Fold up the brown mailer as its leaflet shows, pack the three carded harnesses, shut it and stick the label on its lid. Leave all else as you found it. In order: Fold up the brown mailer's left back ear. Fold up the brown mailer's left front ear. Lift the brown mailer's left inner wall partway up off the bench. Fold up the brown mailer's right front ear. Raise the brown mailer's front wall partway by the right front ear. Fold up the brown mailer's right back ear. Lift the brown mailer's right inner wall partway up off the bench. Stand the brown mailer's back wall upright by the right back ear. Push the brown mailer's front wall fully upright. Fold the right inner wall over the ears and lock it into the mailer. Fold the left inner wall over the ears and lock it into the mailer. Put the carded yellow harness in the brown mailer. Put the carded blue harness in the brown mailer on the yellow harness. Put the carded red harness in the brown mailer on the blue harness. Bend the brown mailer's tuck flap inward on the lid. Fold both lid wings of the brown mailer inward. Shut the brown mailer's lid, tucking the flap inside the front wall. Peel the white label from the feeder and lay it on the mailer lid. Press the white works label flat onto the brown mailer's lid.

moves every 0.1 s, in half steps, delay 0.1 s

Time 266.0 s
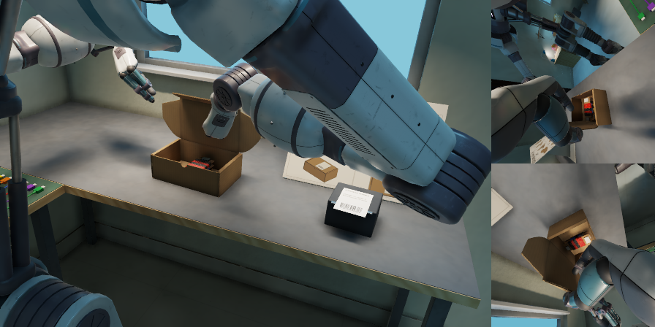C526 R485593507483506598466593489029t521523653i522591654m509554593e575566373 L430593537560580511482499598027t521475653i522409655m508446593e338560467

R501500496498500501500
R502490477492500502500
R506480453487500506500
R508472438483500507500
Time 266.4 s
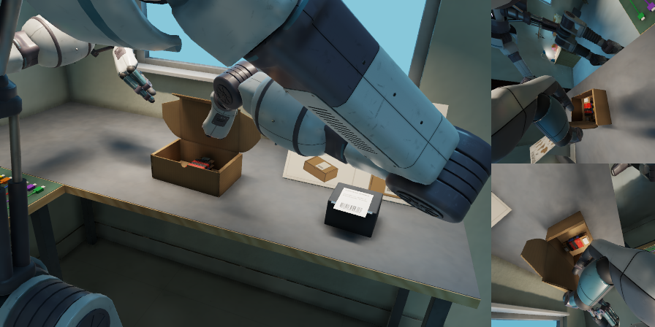C526 R486592504483509598465592486029t521523653i522591654m509554593e576565373 L430593537560579511482500598027t521475653i522409655m508446593e338560467

R510474435480500510500t500499500
R518480450476500512500
R526486466471502516500t500501500 L500502500
R532492487468504519500e523464500
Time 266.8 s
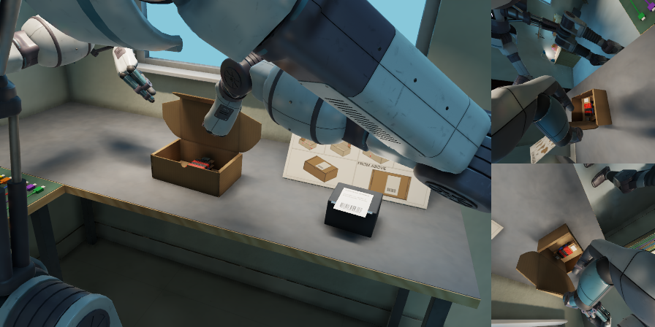C526 R488588492482521596458587473029t521523653i522591654m509554593e582558368 L430593537560579511482499598027t521475653i522409655m508446593e338560467

R534498503468506521500t500502500
R537504513468506521500t500502500
R540504516468506521500
R538502517468506521500
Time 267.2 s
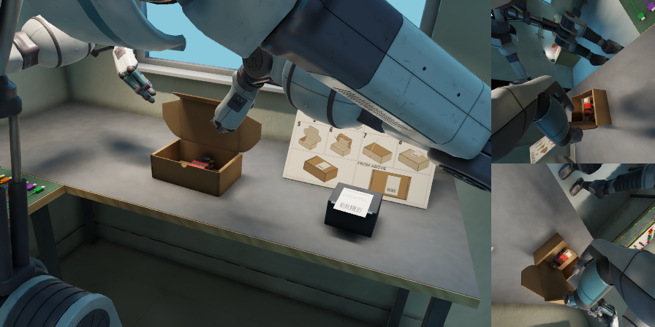C526 R495588492482539590445572458027t522525653i522591654m509554593e586551368 L430593537560580511482499598027t521475653i522409655m508446593e338560467

R537506515468506521500
R537506515468506521500
R537506515468506521500
R538504517468506521500
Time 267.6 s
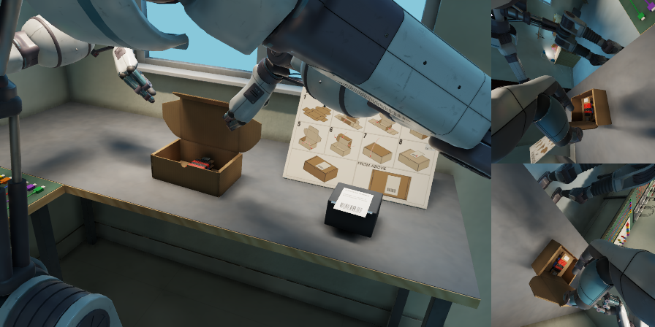C526 R503590495479555581434553446027t522525653i522591654m509554593e587548371 L430593537560580511482499598027t521475653i522409655m508446593e338560467

R538506517468506521500
R540506516468506521500
R540506516470506520500
R538506517470506520500
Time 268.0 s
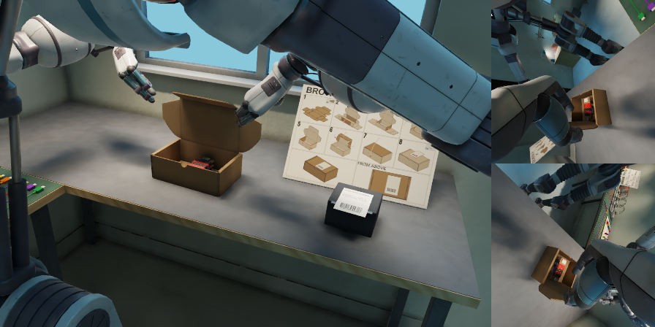C526 R510591497472568568425529440027t522525653i522591654m509554593e586548376 L430593537560580511482499598027t521475653i522409655m508446593e338560467

R537510515468508521500
R538508517468508521500
R537508515470506518500
R525504510480504511500
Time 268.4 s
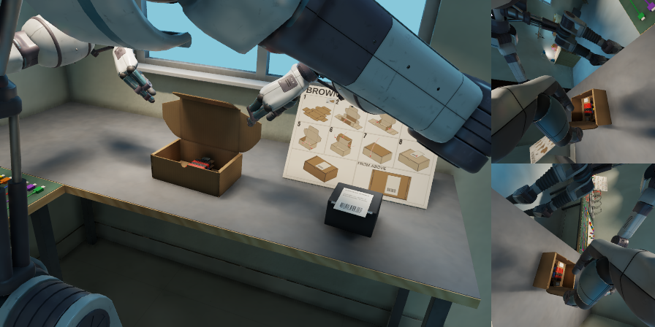C526 R517593500464576554420505440027t522525653i522591654m509554593e583549381 L430593537560580511482499598027t521475653i522409655m508446593e338560467

hold
hold
hold
R500500500
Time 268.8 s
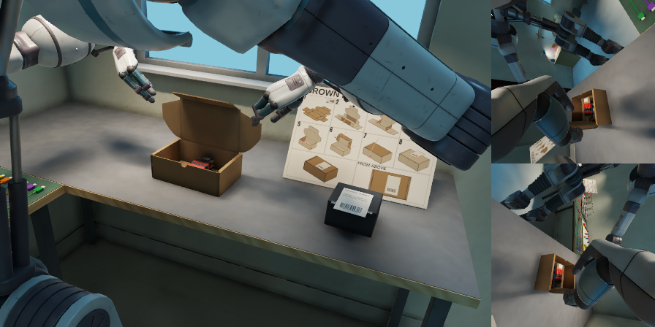C526 R519594500462578550419498441027t522525653i522591654m509554593e582550384 L430593537560580511482499598027t521475653i522409655m508446593e338560467

R496510507t500503500i500497500 L509510502t500497500i500504500
R488528518t500505500i500496500e490508515 L522528505500502500500t500496500i500505500
R480544526i500496500e481516524 L535544507t500496500i501505500
R479548530501502502500t499505500i500496500e478520525 L539548508500504500500t500496500i501505500
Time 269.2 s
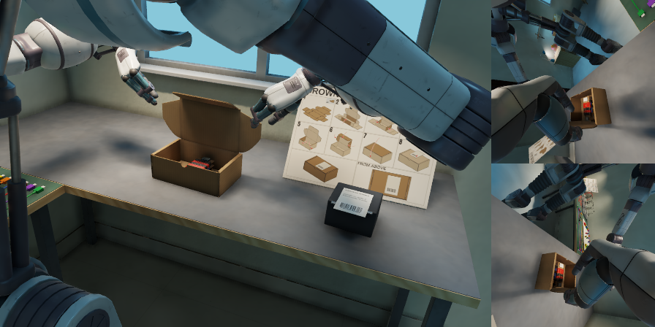C526 R518597502463578550419499441022t522529653i522588654m509554593e581550386 L432597537560579511483500599023t522472653i522413655m508446593e339561467

R480546532t499504500i500496500 L539546508t500496500i501505500
R481546530t500504500i501496500 L537546507500504500500i500505500
R483536521t500504500i500496500 L528540505t500496500i500505500
R490520511501502498500t500504500i500496500 L515520502t499496500i500505500
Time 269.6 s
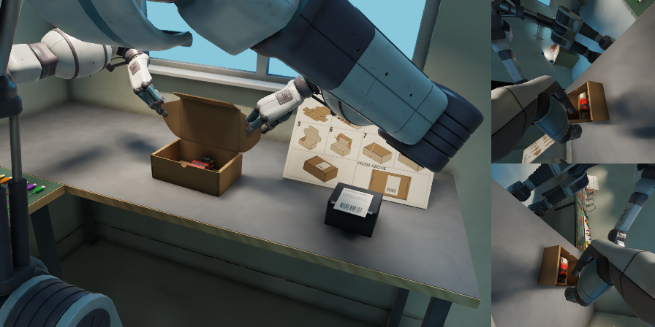C526 R514606508462578550419498442015t521533653i523583655m509554593e576555391 L440606539560579508486500599016t522468653i523418655m508446593e348563469

Rt500504500i500496500 Lt500496500i501505500
Rt500505500i500496500 L499498498t500496500i501505500
Rt500505500i500496500 Lt500496500i501505500
Rt500505500i501496500 Lt500496500i500505500
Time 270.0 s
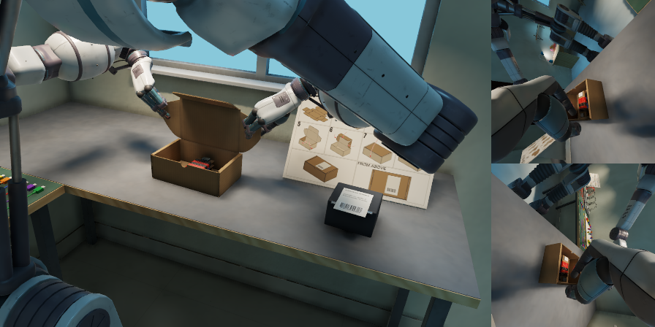C526 R513608509463578551418499442007t521539653i523579655m509554593e575556392 L441607539560579509486500599008t522463653i524424655m508446593e350564469

Rt500505500i501496500 Lt500496500i500505500
Rt500505500i501496500 Lt500496500i500505500
Rt500505499i500496500 Lt500496500i501505500
Rt500500499i500496500 Lt500495500i501505500
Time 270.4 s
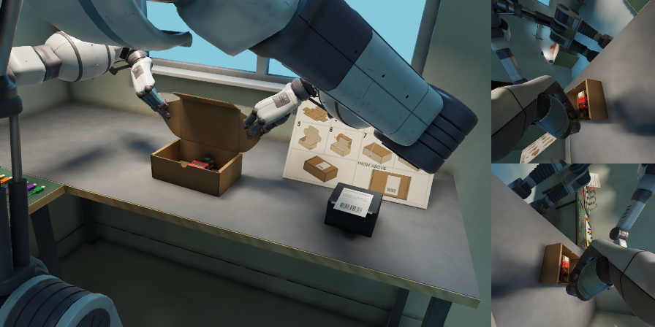C526 R513608509463578551418499442000t521543654i524574655m509555593e575556392 L441608539560579509486500599000t522459653i524430655m508445593e350564469

Ri500496500 Lt500495500i501504500
Ri501496500 Lt500497499i500503499
R497500497500508500500i501496500 L499500496500492500500t500491497i501510496m500500497
R491500490501522502500t500499500i500496500 L498502486502478499500t501485494i502516493m500501496
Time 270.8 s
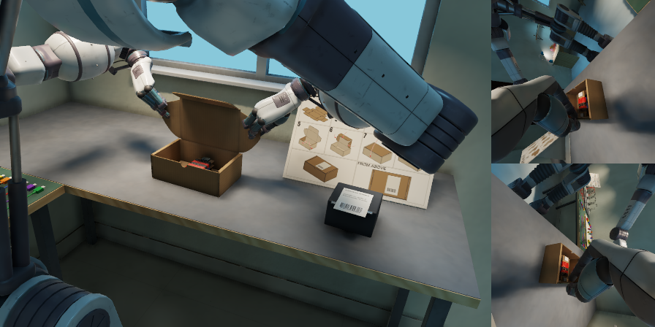C526 R513608509463578551418499443000t521543653i525569655m509555593e575556392 L441608539560579509485500599000t522456653i525433655m508445593e350564469

R485500483501532502500t500501500i500499500 L496500478501466498500t502484494i503517493
R482498478502538501500t501507498i501495497m500500498 L497498472501462496500t502484495m500500496
R480498478502538501500t502514496i502489495m500499496 L499498473503462495500i503517494m500500496
R478498481502538501500t502518494i502486494e521496447 L503500472503462497500m500500496
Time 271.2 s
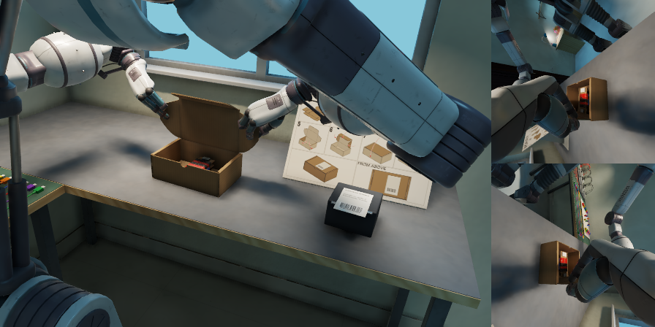C526 R511608507475578558408499462000t521542653i525565654m509555592e578557384 L441608535557579523464500593000t521455652i525435655m508446588e341569462

R475498484502538501500m500500496e519492454 L505502474501462498500m500500496
R474498486502538501500i502489496m500500496e516494460 L507502471501462496500
R470498487504538501500t502516495m500500496e510498466 L511500470503464495500t502483494m501500496
R468502488504538501500m500500496 L514502467503464495500
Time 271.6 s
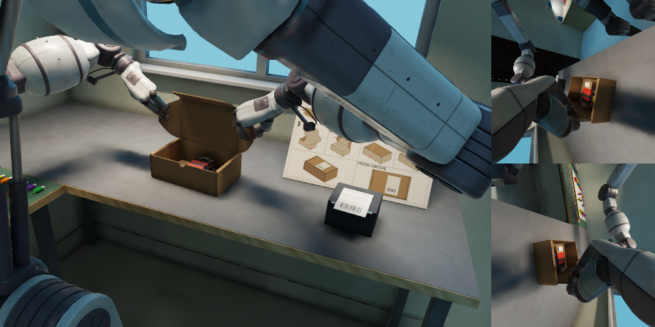C526 R507608504491577563401499487000t521544652i525563653m509554587e582556374 L441608531550578538441499581000t522455653i525436655m508446583e332574452

R465498493506538500500m500500496 L519498472505462495500i502514494m500499497
R464500495506538500500 L519502472505462495500
R458500499506536500500i502488495m500500496 L525504471505464495500
R454498506508536500500 L532502471507464496500i503515494m500499498
